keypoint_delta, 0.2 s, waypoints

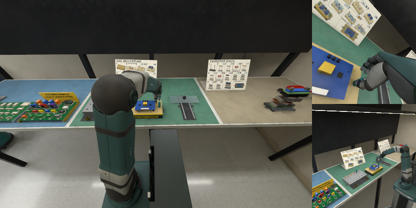R 9 526 609, 0 100 0, 27 0 96, 31, tips 15 24 124, 21 70 125, 4 70 125. Base. Head -92 43. Camera 648, 0 68 73, 100 0 0

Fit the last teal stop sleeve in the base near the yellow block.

R450486514506500503494500497t500499500i500500500m500500500 B500500500
